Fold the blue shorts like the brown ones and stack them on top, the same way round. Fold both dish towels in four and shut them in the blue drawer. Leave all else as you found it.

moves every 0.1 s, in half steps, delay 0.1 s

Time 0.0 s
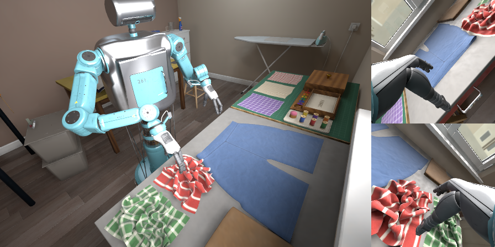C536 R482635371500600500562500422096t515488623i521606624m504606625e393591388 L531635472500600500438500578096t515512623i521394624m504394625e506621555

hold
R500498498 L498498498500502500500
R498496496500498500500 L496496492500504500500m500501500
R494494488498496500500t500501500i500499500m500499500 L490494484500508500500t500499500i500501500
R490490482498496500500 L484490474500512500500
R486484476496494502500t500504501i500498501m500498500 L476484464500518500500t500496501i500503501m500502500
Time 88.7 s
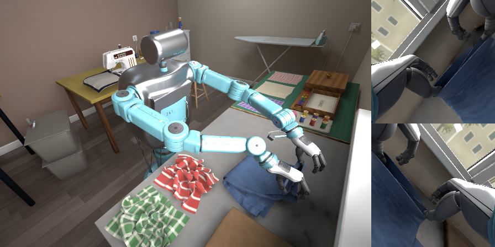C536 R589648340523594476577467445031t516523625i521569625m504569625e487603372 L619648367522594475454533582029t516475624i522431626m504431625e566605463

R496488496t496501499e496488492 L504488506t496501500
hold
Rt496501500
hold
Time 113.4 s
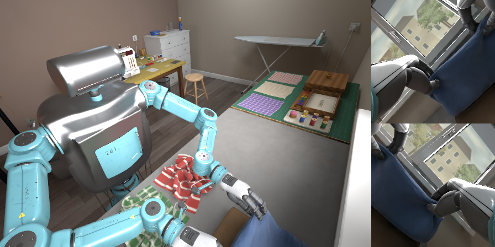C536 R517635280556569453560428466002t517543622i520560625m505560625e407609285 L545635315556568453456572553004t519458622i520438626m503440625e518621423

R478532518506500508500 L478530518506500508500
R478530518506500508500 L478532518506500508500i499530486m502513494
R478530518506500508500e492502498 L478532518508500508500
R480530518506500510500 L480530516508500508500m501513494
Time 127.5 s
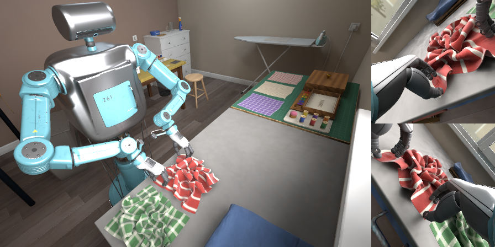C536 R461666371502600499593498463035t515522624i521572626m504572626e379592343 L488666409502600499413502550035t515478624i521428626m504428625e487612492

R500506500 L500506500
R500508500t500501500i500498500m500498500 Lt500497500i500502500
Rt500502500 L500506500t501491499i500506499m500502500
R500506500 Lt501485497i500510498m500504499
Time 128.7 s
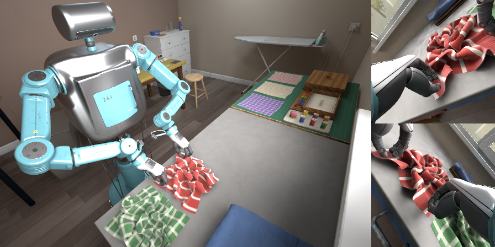C536 R461666371502600499593498463000t517545618i520555622m504560622e379592343 L488666408502600498413503550015t516467623i521438624m504435625e487612492

Lt499509502i500493502
R500500498t499489503m500504502 Li501493501m500497501
Rt499491501 Lt500508502m500497501
Rt499491501m500501500 Li501494501
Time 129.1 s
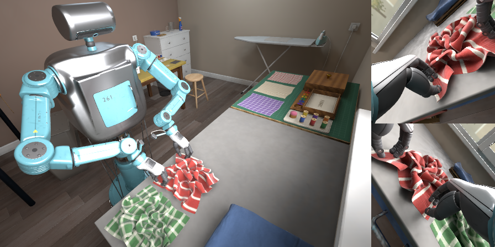C536 R461666371502600499593497463020t516531624i521566625m504566625e379592343 L488666408502600498413503550022t515471624i521434626m504434626e487612492

R498504500 Lt500507501
Rt499494501 Lt501507501i500498500
Li500499500
Li499500500
Li500501500
R498504500t500502500i500499500m500499500 Lt501499500i500503499m500502499
R498502500t501510498i500494499m500497499 L498504502t501489497i500508498m500505498
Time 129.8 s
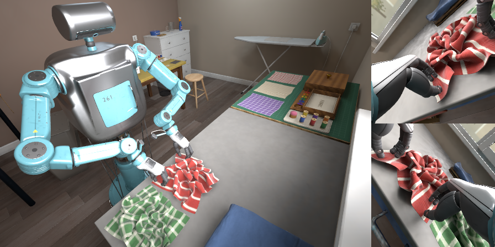C536 R461666371502600499593498463026t515526624i521566625m504567625e379592343 L488666408502600498413503550026t515473624i521431626m504433626e487612492

R498498500t501503500i500498500m500499500 L498500502500502500500t502482495i499512497m500507498
R500492500500502500500t500501500i500501500 L500492500500504500500m500506498
R502488500t500495501i500504501m500502501 L502488500500504500500t501491497i500505498m500503499
R502488498500504500500 L502490502502504500500t499504501i500497500m500498500
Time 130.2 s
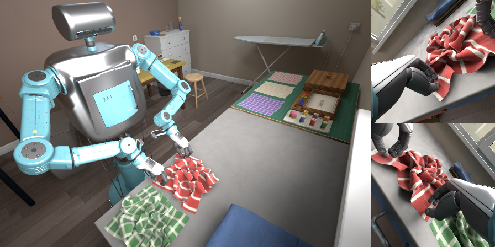C536 R461665371502600499593498463019t515530624i521564625m504565625e379592343 L488665408502600498414502551003t517458621i521442623m504439624e488612492

Rt500494500i500505500m500505500 L502494502502506500500t498517504i501489503m500492502
R500496500 L502496500500506500500t498520504i500487503m500490502
R500498500500502500500t500496500i500504500m500504500 L502498502t499515503i500491502m500493501
Rt500495500i500505500m500505500 L502498502500504500500t500511501i500492500m500493500
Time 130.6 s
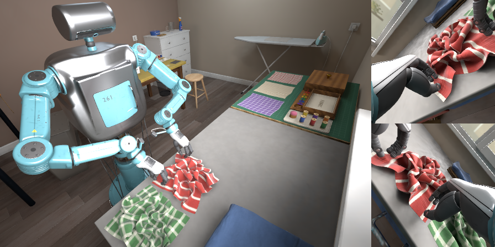C536 R461663371502600499592498461029t515525624i521569625m504569625e379591343 L488664409502600499416502554020t515469623i521434625m504433625e489611493

L502500502500506500500t500504500i500498500m500498500
R502502500500502502500t500494500i500506500m500506500 L502500502t500507500i500493500m500493500
Rt500497500i500503500m500503500 L500500504500504500500t500503500i500498500m500497500
R502500500500502500500t500494500i500506500m500506500 L500500502500504500500t500508500i500492500m500492500
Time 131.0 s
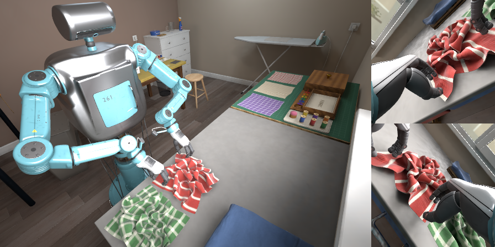C536 R462663371502600499591498460039t515520624i521574625m504574625e380591343 L489664409502600499418502557036t515478624i521428625m504427625e489610494

Rt500496500i500503500m500503500 L500500502500504500500t500504500i500497500m500497500
R500500500500502500500t500494500i500506500m500506500 L502502500500504500500t500507500i500493500m500494500
R500504500 L500504500
R500510500 L500510500500502500500
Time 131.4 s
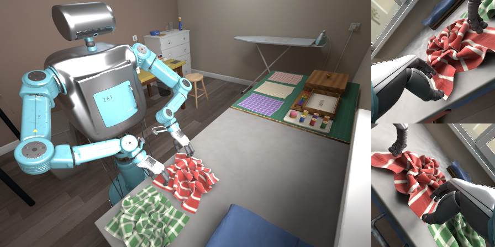C536 R462663371502600499591498458050t515515624i521579625m504579625e380592343 L489664410502600499419502559049t515485624i521421625m504421625e490610495

R498512500 L500512500
R500510500 L500508500
L500504500
hold
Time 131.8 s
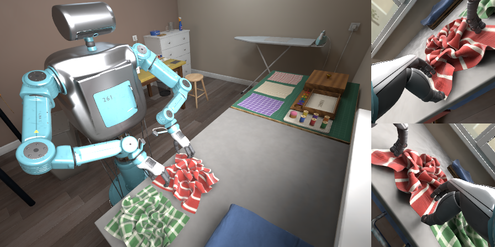C536 R462665371501600499591498458055t515512624i521582625m504582625e380593344 L489665410502600499420502560055t515488624i521418625m504418625e489610495

L500502500
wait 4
Lt501501500
hold
hold
R500502500 L500502500
R500506500 L500504500
R500508500 L500508500
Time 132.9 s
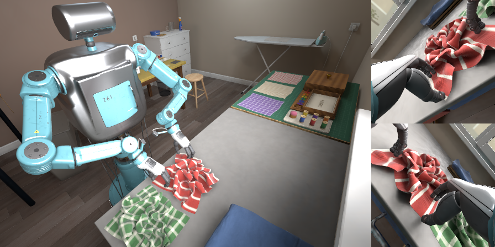C536 R462665371501600499591498458055t515512624i521582625m504582625e380593344 L489666410502600499420502560056t515489624i521418625m504418625e489610495

R500508500
R498510500 L500508502
Rt501499500 Lt501500501
hold
R498508500m501500500 Lt501499501m500499500
hold
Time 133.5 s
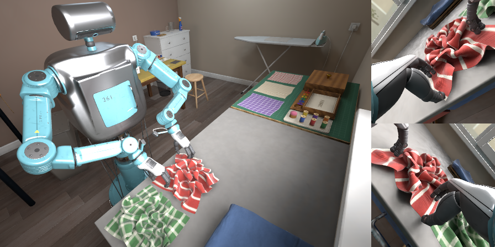C536 R462666371502600499591498458056t515512624i521582625m504582625e380593344 L489666409501600499420502560056t515489625i521418625m504418625e489610495

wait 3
Lt501500500
Rt501499501
R498508500500500502500 L500508502500500500500
Rt502499501
Rt501504500i500497500m500499500 Lt501496500i500503500m500502500
Rt501515498i499490499m500495499 Lt501483498i500512499m500506499
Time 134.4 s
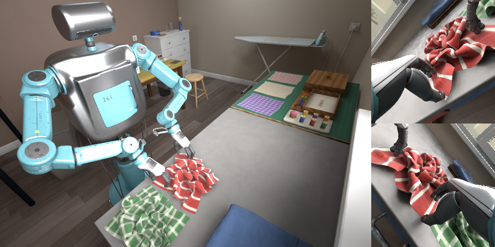C536 R462666371501600499591499458055t515512625i521582625m505582625e381593344 L489666410500600499420501560056t515488625i521418625m504417625e489610495

Rt502526495i499484498m500491499 Lt502471494i499519497m500510498
R500508500t502529494i499483497m500490499 Lt503469493i499519496m500511498
Rt501519496i500487498m500491499 Lt502480495m500510499
Rt500504500i500494500m500493500 Lt500497500i500504500
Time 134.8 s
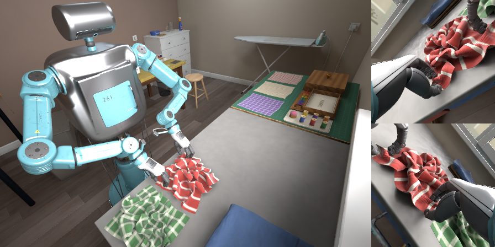C536 R462666371501600499591499458024t516533621i521568624m505575624e381593344 L489666410501600499420501560020t516465621i520435623m504426623e489611495

R498506502t498477505i501514503m499506502 L498504500t499506503i501499502m500504501
R500500500500500500500m499509502 L500500500t499509503i501498502
Rt499479503i501518502m499512503 Lt499505502m500503501
Rt500485501i500510500m500507501 Lt500501501i500501501
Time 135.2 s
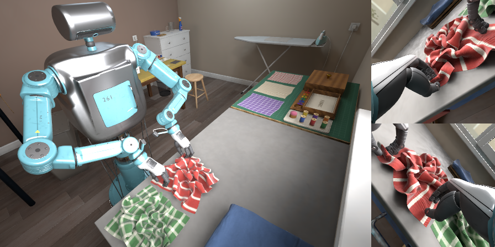C536 R462666371501600499591498458032t515527624i521572626m504575625e381593344 L489666410501600499420502560014t516464621i521438623m504432624e489611495

Rt500488500i500502499m500501500
Rt500489500 Lt500498500i500502500m500502500
Rt500491500m500499500 Lm500503500
Ri500499500m500499500 Lt500501501i500501500m500502501
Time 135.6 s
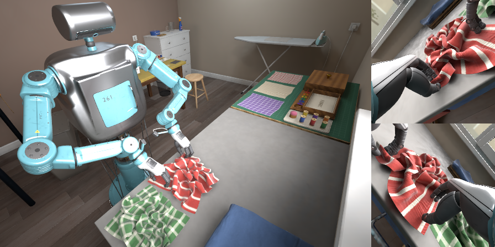C536 R462666371501600499591498458050t515514624i521580625m504580626e381593344 L489666410501600499420502560013t516465622i521439624m504434624e489610496

Lt499503501i500499501m500501501
Rt500496500
Rt501497500
Rt501498500 Lt500502501
Rt501499500
L500504500500500500500t500497500i500501500m500502500
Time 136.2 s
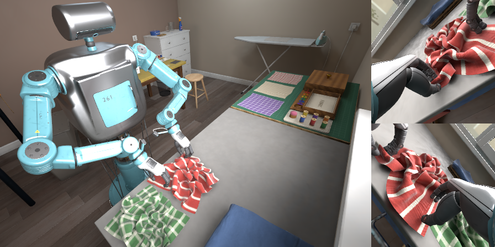C536 R462666371501600499591499458051t515512624i521579625m504578625e381593344 L489666410501600499420502560014t515467623i521439625m504436625e489610496

Rt501500501m501501500 Lt501493498i500504498m500503499
L500504500500500498500t502484495i500510497m500506498
Rt501501501 L500504500t503478491i499515495m500509497
Lt504472485i499519492m501511496
Rt501502500m499500500 L500502500498500500500t503472485i499519491m501510497
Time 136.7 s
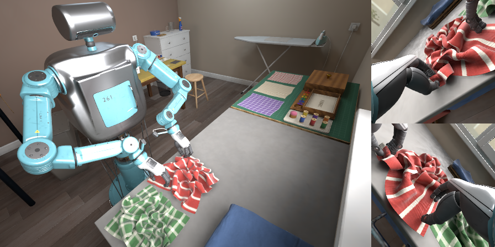C536 R462666371501600499591499458051t515513625i521579625m505578625e381593344 L489666410502600499420503560000t516458621i521444623m504443622e489611495

L500504500t504471484i499521490m500507497
Rt501502499 Lm500506498
Rt501503499 Lt505470483i500523489m500507497
Li500524489m501508497
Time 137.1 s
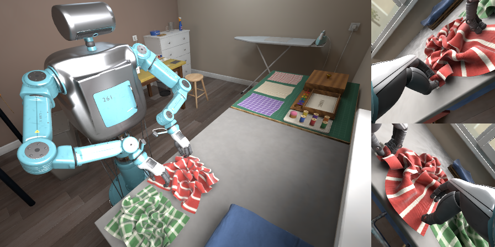C536 R462666371501600499591499458050t515513624i521579625m504578625e381593344 L489666409502600498420503560000t516457621i519444624m504447622e489611496

Rt501503500 L500506502500500498500t505469483
Lt504468482i499525488m500508496
L500504500m500509496
Rt501503500
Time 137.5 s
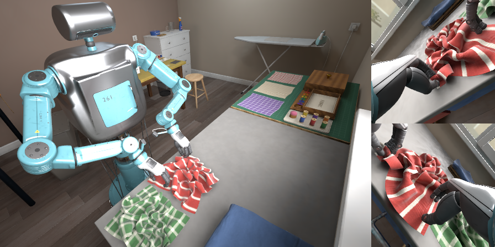C536 R462666371501600499591499458049t515515624i521579625m504578625e381593344 L489666410504600497420505560000t517458622i521444624m504447623e489611496

Rm501500500 Lt504467481i498526487
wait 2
Lm500509496
Rm500501500
R500502500t500502500
R500498500t500501500i500501500m500502500 Lt504466480i497526487
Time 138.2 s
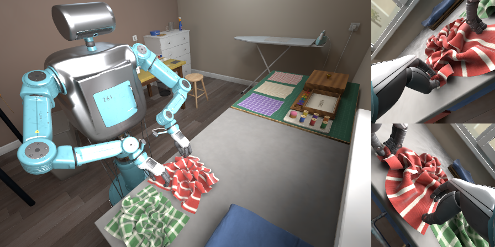C536 R462666371501600499591499458049t515515624i521579625m505578625e381593344 L489666410504600497420504560000t517458622i522444625m503450623e489611496

R500492498500500498500 Lm502507496
R498488498t500498500i500503500m499502500
R492490500500500498500t500497500 Li497527487
R488496502t500495500i500503500m500503500 Lt503465480
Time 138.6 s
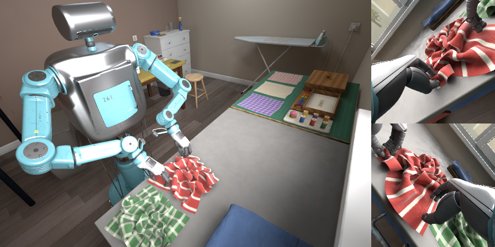C536 R462664371502600499591498458049t515516624i521580625m504580625e380593344 L489666410504600497420504560000t518458622i522445625m504450623e489611496

R484500504 Lm500508496
R484502504m500502500 Li497527486
R488506500 Lt504464479
R496510500 Li497528485m502508495
